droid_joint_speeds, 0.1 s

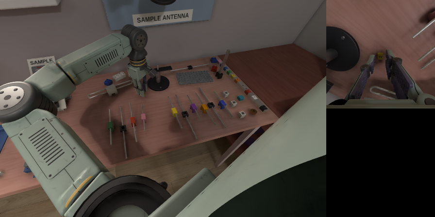R joints -22 98 84 100 80 95 80, 669 -248 36, 0 0 -100, -35 93 0, 24. Torso joints 531. Base. Camera 218 -44 494, 51 -37 -78, -58 -81 0

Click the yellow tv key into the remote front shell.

[-0.01, -0.03, 0.03, 0.02, 0.03, -0.03, 0.00, 0.80, 0.000, 0.000, 0.000, 0.00]
